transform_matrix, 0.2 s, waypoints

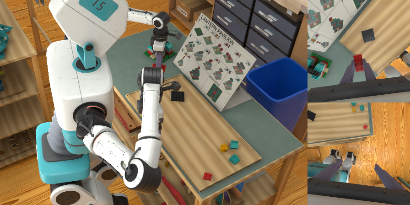R 240 -259 1063, 0 0 -100, 0 -100 0, 128. L 432 299 873, 0 -1 -100, -40 -92 1, 30. Base. Camera -18 -1163 2146, 20 68 -70, 97 -25 3
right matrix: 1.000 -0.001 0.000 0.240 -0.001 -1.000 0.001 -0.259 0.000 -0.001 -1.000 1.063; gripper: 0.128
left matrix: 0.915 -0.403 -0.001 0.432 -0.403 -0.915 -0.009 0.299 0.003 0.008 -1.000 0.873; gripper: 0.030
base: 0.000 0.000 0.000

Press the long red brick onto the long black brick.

right matrix: 1.000 -0.001 -0.001 0.240 -0.001 -1.000 0.001 -0.260 -0.001 -0.001 -1.000 1.063
left matrix: 0.967 -0.255 0.007 0.445 -0.255 -0.967 -0.001 0.341 0.007 -0.001 -1.000 0.873; gripper: 0.000
